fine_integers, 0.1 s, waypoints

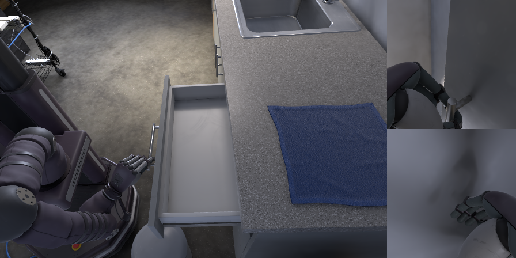R 376 -56 1156, 29 95 -9, 86 -30 -41, 114, tips 15 -24 137, 21 109 141, 4 109 141, -13 110 136, -28 111 118. L 54 541 792, -76 61 -23, 0 -35 -94, 0, tips 13 -38 139, 17 -43 138, 7 -37 65, -9 -37 58, -23 -35 52. Camera 465 734 1489, -61 -6 -79, 0 100 -7
37603,-5622,115602,-16196,-7378,-10751,11420,1511,-2437,13742,2105,10921,14063,394,10946,14055,-1255,10999,13595,-2808,11107,11815,5437,54086,79168,-17959,-5708,8252,0,1276,-3762,13899,1694,-4292,13781,708,-3742,6517,-902,-3651,5775,-2340,-3519,5160

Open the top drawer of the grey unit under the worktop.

37567,-5654,115600,-16179,-7373,-10752,11420,1511,-2436,13742,2106,10920,14064,394,10946,14055,-1256,10998,13595,-2808,11107,11815,5489,53650,79265,-17971,-5757,8412,0,1676,-5462,13299,1794,-2992,13181,697,-3658,6625,-900,-3655,5768,-2343,-3522,5153
